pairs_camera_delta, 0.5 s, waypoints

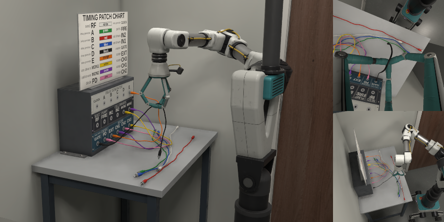R -32 7 1682, -2 97 26, -53 21 -83, 0, tips 0 -4 167, 4 3 168, -5 3 168. Base. Camera 656, 2 -97 -26

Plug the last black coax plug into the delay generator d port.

position x=-52 y=-5 z=-15 rotation rx=+0.0 ry=+21.7 rz=+6.3 grip=+2 thumb thumb_x=+0 thumb_y=+9 thumb_z=-5 index index_x=-12 index_y=-8 index_z=-8 middle middle_x=+12 middle_y=-7 middle_z=-7 | base forward=+0 left=+0 turn_left=+0.0
